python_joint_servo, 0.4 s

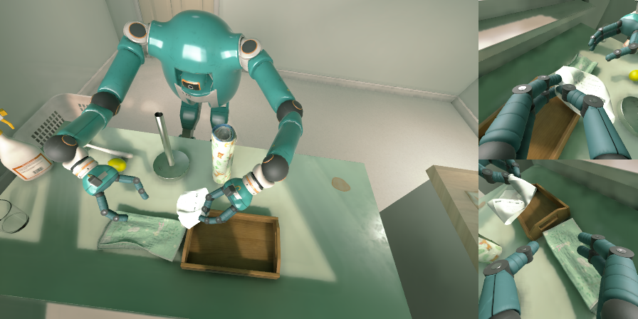R joints 91 27 -6 52 69 -77 55, 746 -46 896, 31 75 -58, 83 -51 -21, 60, tips 0 -39 145, 12 38 147, -12 38 147. L joints 93 55 -40 58 -71 58 -130, 759 168 928, 45 -72 -53, -80 -59 11, 0, tips 0 4 146, 12 -3 146, -12 -4 148. Torso joints 361. Camera 990 231 1511, -60 2 -80, -10 99 10
right.servo_j([1.587, 0.469, -0.108, 0.912, 1.213, -1.351, 0.961])
right.gripper.move(0.060)
right.move_thumb(0.000, -0.039, 0.145)
right.move_index(0.012, 0.038, 0.147)
right.move_middle(-0.012, 0.038, 0.147)
left.servo_j([1.620, 0.961, -0.705, 1.010, -1.231, 1.006, -2.277])
left.gripper.move(0.000)
left.move_thumb(0.000, 0.004, 0.146)
left.move_index(0.012, -0.003, 0.146)
left.move_middle(-0.012, -0.004, 0.148)
torso.move(0.361)

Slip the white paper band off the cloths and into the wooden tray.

right.servo_j([1.603, 0.423, -0.209, 0.837, 1.095, -1.219, 0.760])
right.move_thumb(0.000, -0.040, 0.145)
right.move_index(0.012, 0.039, 0.146)
left.servo_j([1.591, 0.996, -0.678, 0.866, -1.243, 0.989, -2.424])
left.move_thumb(0.000, -0.022, 0.130)
left.move_index(0.012, 0.015, 0.136)
left.move_middle(-0.012, 0.019, 0.136)
